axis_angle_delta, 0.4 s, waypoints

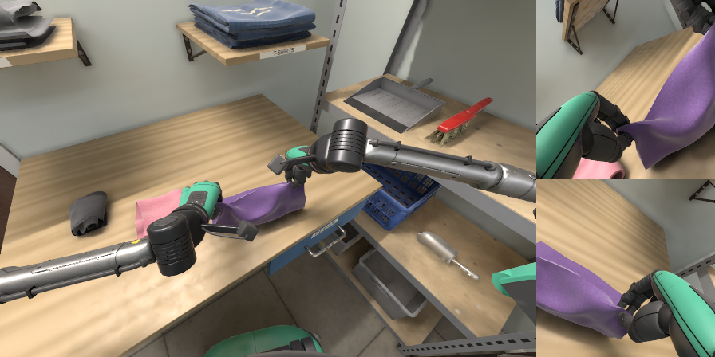R 435 -159 933, 0 -1 -100, 99 12 0, 0, tips 15 44 122, 22 59 125, 4 58 125, -12 52 122, -27 55 109. L 426 38 894, 31 -6 -95, -94 16 -31, 0, tips 14 -47 121, 19 -61 126, 4 -55 125, -13 -51 122, -28 -53 110. Base. Head -12 42. Camera 125 -18 1317, 65 -16 -74, -21 -98 2

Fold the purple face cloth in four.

right position: -3.0 -0.3 -2.8; rotation: -0.04 1.00 0.01 5.1; thumb: 0.4 2.4 -1.3; index: -0.2 -1.8 -0.7; middle: 0.0 -0.8 -0.4; ring: 0.0 0.0 0.0; little: 0.0 0.1 0.0
left position: -2.8 -0.2 -2.6; rotation: 0.75 0.56 0.35 0.1; thumb: 0.5 -2.3 -1.2; index: 0.0 2.2 -0.9; middle: 0.1 0.8 -0.3
base: 0.0 0.0 0.0
head: -0.1 0.0
